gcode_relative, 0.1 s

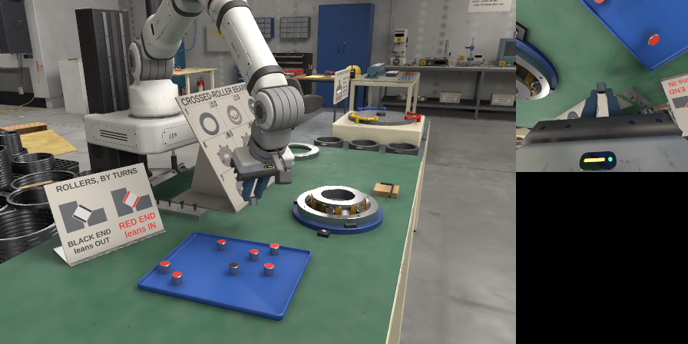R 558 -195 84, -43 25 -87, -50 -86 1, 17. Base. Camera 1012 -834 389, -54 78 -31, 83 56 -1

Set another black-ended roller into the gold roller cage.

G91 G1 X7.0 Y17.7 Z-0.8 A-1.2 B-1.4 C-3.8 S13.1
